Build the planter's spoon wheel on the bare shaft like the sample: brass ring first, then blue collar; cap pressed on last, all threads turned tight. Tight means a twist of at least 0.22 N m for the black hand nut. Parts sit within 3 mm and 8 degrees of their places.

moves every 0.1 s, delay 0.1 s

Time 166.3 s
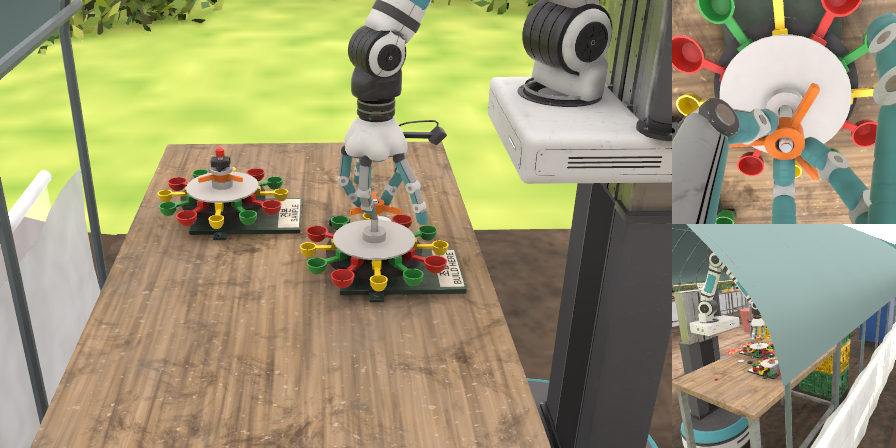C528 R512653553500600501415501447024t500479646i589471645m512517646r489516646l411471645e566510581

R501516501
R501512501
R501508501
R501503501
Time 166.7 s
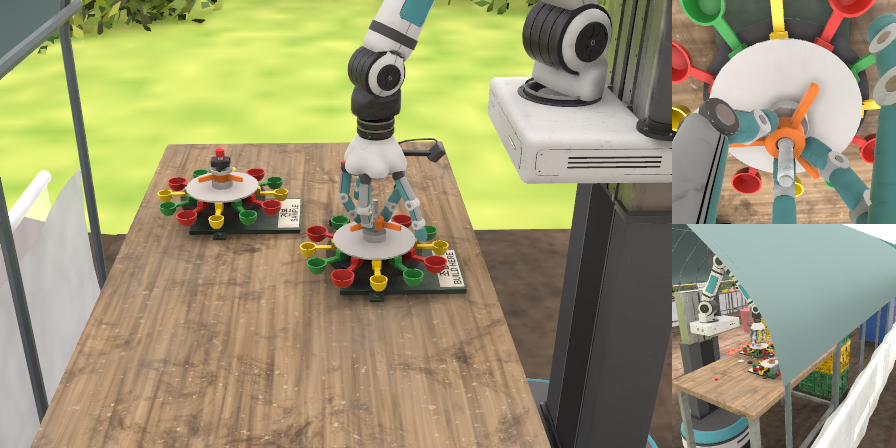C528 R512659553500600501415501447024t500479646i589471645m513517646r489516646l411471645e562512579

hold
hold
R501500501t500504498m499497499r502497498
Rt500501500m500499500r500499500
R501500501t500499500m500501500r500501500
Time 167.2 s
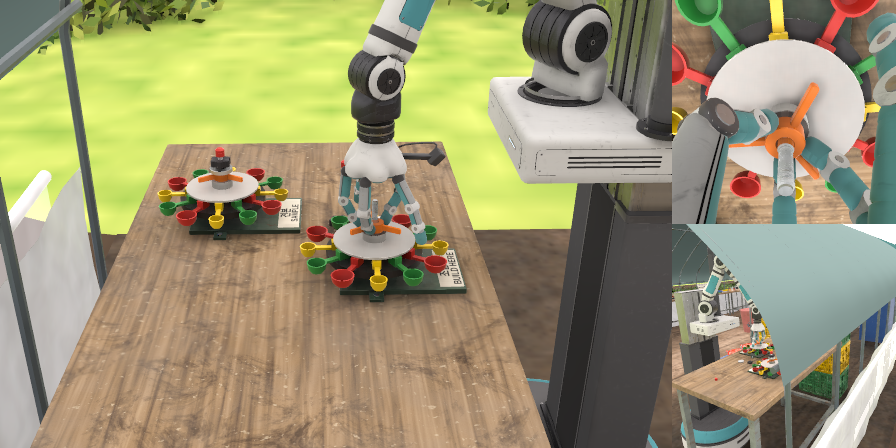C528 R512660553500600501415501447025t500479646i589471645m513517646r489516646l411471645e561512579

Rm500501500r499501500
Rt500499500m501501500
R501499501t500499500r499501500
R501494501t500495500i502500499m503504500r497504500l498499499
